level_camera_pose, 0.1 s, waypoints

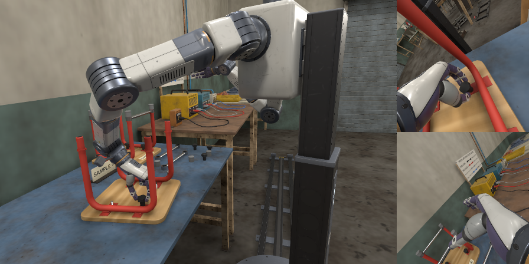R -44 12 1341, -96 25 11, 9 -11 99, 96, tips 15 -12 123, 21 106 124, 4 106 125, -13 107 122, -28 104 102. L -217 424 765, 0 100 0, -100 0 8, 24, tips 15 -26 124, 24 -66 125, 6 -65 125, -10 -40 61, -21 -40 55. Base. Camera 1201, -1 25 97, 100 4 0
R489503585404525511509489599096t500500500i500500500m500500500r500500500l500500500 L446606441500600500400500508024t500500500i500500500m500500500r500500500l500500500 B500500500

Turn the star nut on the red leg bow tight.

L446606441500600499404500528010t500501500i499500500m500501500
